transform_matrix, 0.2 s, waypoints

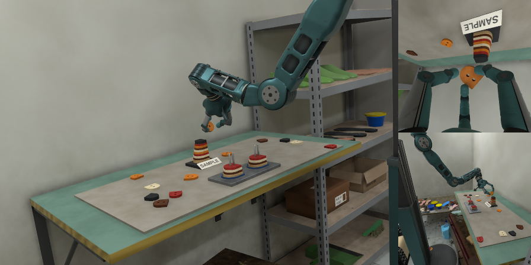R 620 1 162, 64 -28 -71, 64 71 29, 38, tips 0 -22 150, 27 15 153, -26 15 153. Base. Camera -428 905 409, 77 -61 -20, -64 -76 -11
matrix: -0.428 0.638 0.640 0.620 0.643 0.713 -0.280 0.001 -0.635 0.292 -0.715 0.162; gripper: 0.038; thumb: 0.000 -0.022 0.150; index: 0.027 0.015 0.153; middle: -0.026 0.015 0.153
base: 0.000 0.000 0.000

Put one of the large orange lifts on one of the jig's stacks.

matrix: -0.214 0.628 0.748 0.600 0.844 0.505 -0.182 0.012 -0.493 0.592 -0.638 0.162; gripper: 0.024; index: 0.018 0.010 0.150; middle: -0.016 0.010 0.150
base: 0.000 0.000 -0.001
